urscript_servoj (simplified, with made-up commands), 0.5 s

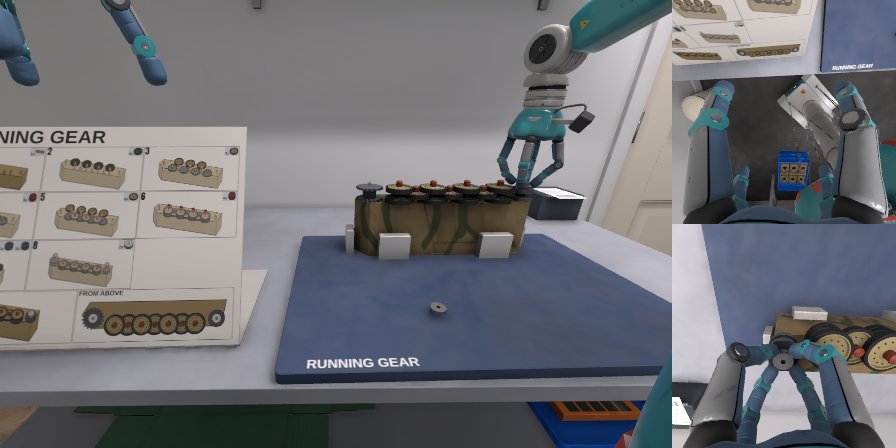R joints 22 116 -52 87 -59 65 153, 286 -687 966, 1 0 -100, 99 11 1, 22, tips 0 -18 122, 17 0 123, 0 18 122, -18 0 123. L joints 110 19 -71 75 -73 96 -10, 415 -52 1112, 0 0 -100, 0 -100 0, 126, tips 0 73 123, 73 0 123, 0 -73 123, -73 0 123. Torso joints 446. Base. Head -43 21. Camera 145 -63 1078, 68 -64 -36, -68 -73 0
right: servoj([0.3902, 2.0325, -0.9058, 1.5133, -1.0363, 1.1315, 2.6763])
right: rq_move(211)
right: set_thumb([0.000, -0.018, 0.122])
right: set_index([0.017, 0.000, 0.123])
right: set_middle([0.000, 0.018, 0.122])
right: set_ring([-0.018, 0.000, 0.123])
left: servoj([1.9121, 0.3331, -1.2312, 1.3058, -1.2764, 1.6837, -0.1720])
left: rq_move(0)
left: set_thumb([0.000, 0.073, 0.123])
left: set_index([0.073, 0.000, 0.123])
left: set_middle([0.000, -0.073, 0.123])
left: set_ring([-0.073, 0.000, 0.123])
set_torso([0.446])
set_base([0.000, 0.000, 0.0000])
set_head([-0.7490, 0.3657])

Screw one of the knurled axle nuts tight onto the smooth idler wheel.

right: servoj([0.4155, 2.0277, -0.9262, 1.5089, -1.0378, 1.1403, 1.6517])
right: rq_move(203)
right: set_thumb([0.000, -0.020, 0.123])
right: set_index([0.019, 0.000, 0.123])
right: set_middle([0.000, 0.019, 0.123])
right: set_ring([-0.019, 0.000, 0.123])
